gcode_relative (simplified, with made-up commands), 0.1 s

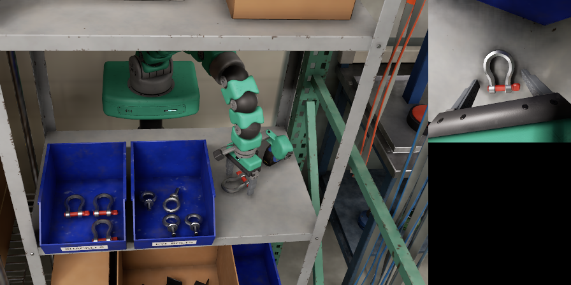R 654 248 15, 1 0 -100, -87 -50 -1, 92. Camera 1757 -60 1137, -75 15 -65, 13 99 8

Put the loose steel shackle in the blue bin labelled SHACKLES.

G91 G1 X-0.1 Y-0.4 Z-0.3 A0.0 B0.0 C0.0 S51.8
